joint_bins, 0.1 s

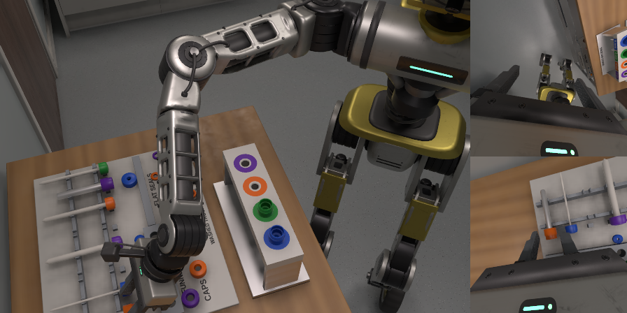R joints 100 38 -123 70 -107 64 -90, 615 -377 79, 34 -41 -85, -77 -64 0, 39. L joints 151 40 -109 108 140 -99 64, 307 149 382, 0 0 -100, 0 -100 0, 110. Torso joints 420. Base. Camera 848 -81 910, -57 -23 -79, -37 93 0

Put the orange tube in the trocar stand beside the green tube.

124 127 128 125 126 125 129 90 128 128 128 128 128 128 128 255 128 128 128 128
